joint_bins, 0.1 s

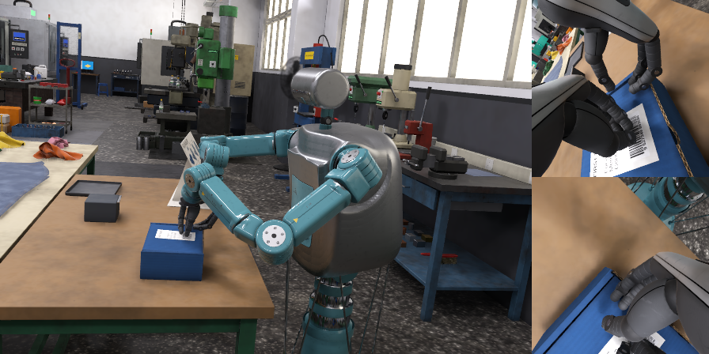R joints 90 22 -84 109 76 -95 -85, 469 -72 103, 68 -10 -73, -72 11 -69, 20, tips 15 29 124, 21 65 125, 4 63 125. L joints 59 14 -44 97 64 -83 -30, 499 -5 93, 9 -4 -99, -8 100 -4, 2, tips 17 -39 124, 21 -54 124, 4 -57 125. Torso joints 246. Base. Camera 713 1450 577, -29 -94 -20, -96 27 9

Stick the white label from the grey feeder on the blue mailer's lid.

128 128 128 128 128 128 128 77 128 128 128 128 128 128 128 129 128 130 126 127 124 126 128 128 51 128 130 128 128 128 128 128 127 128 128 128 128 128
